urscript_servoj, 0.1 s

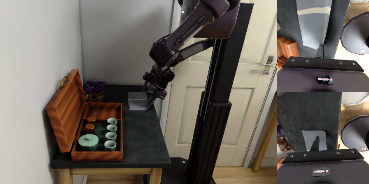R joints -45 -8 9 107 -7 -37 84, 265 -241 23, 42 0 -91, -91 0 -42, 24. L joints 44 4 -117 85 -40 -67 66, 266 -45 23, 42 0 -91, -91 0 -42, 2. Torso joints 944. Base. Camera 454 1040 600, -10 -90 -41, -99 8 6
servoj([-0.7838, -0.1430, 0.1500, 1.8712, -0.1154, -0.6457, 1.4583]) # right
rq_move(200) # right
servoj([0.7598, 0.0776, -2.0456, 1.4801, -0.6980, -1.1764, 1.1469]) # left
rq_move(250) # left
set_torso([0.944])
set_base([0.000, 0.000, 0.0000])

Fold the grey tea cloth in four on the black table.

servoj([0.7595, 0.0770, -2.0459, 1.4800, -0.6978, -1.1773, 1.1470]) # left
rq_move(199) # left
set_base([0.000, 0.000, 0.0001])
